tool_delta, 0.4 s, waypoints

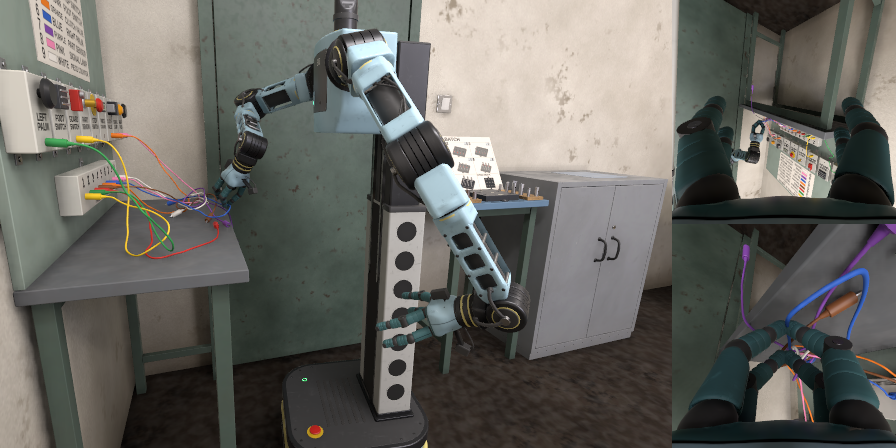R -350 221 1201, -51 79 34, -56 0 -83, 0, tips 19 -3 132, 19 8 132, -19 6 132, -19 -4 132. L 140 378 732, -76 39 52, -52 12 -85, 112, tips 19 66 131, 19 -66 131, -19 -66 131, -19 66 131. Base. Camera 1101, 1 24 97, 100 -2 0

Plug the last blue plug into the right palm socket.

R531499476496510495500t500528480i500461469m500462469r500540467 L500500500500500500500t500500500r500500500 B500500500
